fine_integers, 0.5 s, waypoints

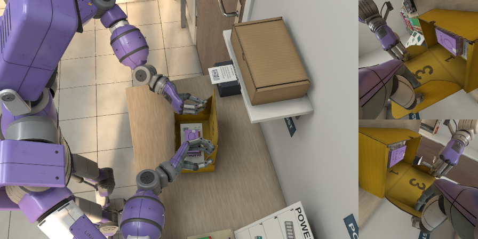R 481 -104 159, 97 -16 -21, 16 99 0, 14, tips 16 36 121, 21 62 123, 4 68 124, -13 71 121. L 500 92 161, 98 -10 -17, 11 99 0, 0, tips 16 -42 122, 20 -56 125, 4 -56 124, -13 -54 122. Base. Camera 323 -522 1214, 7 47 -88, 98 -18 -2
48117,-10362,15945,1407,17774,-1199,1432,1633,3566,12089,2065,6203,12299,414,6791,12360,-1265,7090,12135,49973,9230,16148,938,17434,-776,0,1626,-4238,12182,2046,-5607,12453,383,-5606,12393,-1264,-5406,12191,0,0,0

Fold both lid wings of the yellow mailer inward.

47697,-9751,15980,1059,17628,-890,0,1634,4228,11917,2059,5846,12228,415,6255,12357,-1263,6828,12083,49899,9081,16154,967,17436,-806,0,1734,-5555,11673,1987,-4495,12042,394,-5344,12287,-1265,-5372,12193,0,0,0
